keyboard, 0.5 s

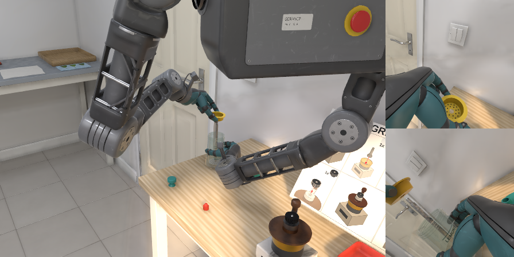R 91 566 1080, -56 24 79, 82 -1 58, 59, tips 15 10 124, 21 83 125, 4 84 125, -13 85 122. L 83 440 1086, 67 73 -11, -17 0 -99, 34, tips 15 -12 125, 15 -78 126, 7 -43 70, -10 -41 62. Base. Camera 635, 0 41 91, 100 -1 0

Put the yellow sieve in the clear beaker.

R> x15 L> f24 w1 l1 x15
